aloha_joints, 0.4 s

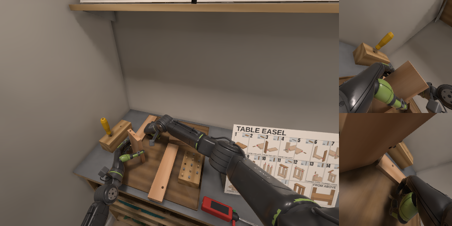R joints 59 9 -65 48 50 -43 -18, 668 -49 21, 22 -18 -96, 65 76 1, 7, tips 18 31 106, 18 63 108, 6 44 74, -10 40 66, -21 39 60. L joints 6 9 -21 90 42 -2 57, 557 46 105, 52 -86 0, -86 -52 -1, 85, tips 15 3 125, 21 -98 126, 3 -97 126, -13 -97 122, -28 -96 106. Torso joints 452. Base. Head -13 38. Camera 108 -19 634, 77 -17 -61, -22 -98 0
[0.097, 0.150, -0.365, 1.573, 0.732, -0.041, 1.002, 0.89, 0.015, 0.003, 0.125, 0.021, -0.098, 0.126, 0.003, -0.097, 0.126, -0.013, -0.097, 0.122, -0.028, -0.096, 0.106, 1.038, 0.161, -1.130, 0.844, 0.868, -0.754, -0.315, 0.07, 0.018, 0.031, 0.106, 0.018, 0.063, 0.108, 0.006, 0.044, 0.074, -0.010, 0.040, 0.066, -0.021, 0.039, 0.060, 0.452, 0.000, 0.000, 0.000, -0.222, 0.659]

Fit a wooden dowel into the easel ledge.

[0.097, 0.150, -0.365, 1.574, 0.732, -0.042, 1.002, 0.74, 0.015, -0.029, 0.126, 0.020, -0.081, 0.128, 0.004, -0.088, 0.126, -0.012, -0.093, 0.122, -0.028, -0.096, 0.106, 1.023, 0.144, -1.130, 0.805, 0.870, -0.721, -0.336, 0.07, 0.018, 0.031, 0.106, 0.018, 0.063, 0.108, 0.006, 0.044, 0.074, -0.010, 0.040, 0.066, -0.021, 0.039, 0.060, 0.452, 0.000, 0.000, 0.000, -0.222, 0.659]
